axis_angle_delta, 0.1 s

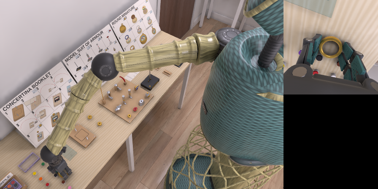R 882 33 19, 1 0 -100, -77 64 0, 55. Camera 508 541 1324, -6 -60 -80, -100 10 0

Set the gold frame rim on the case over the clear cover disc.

position: -0.1 0.0 0.9; rotation: -0.11 -0.98 0.19 0.1; gripper: 4.9
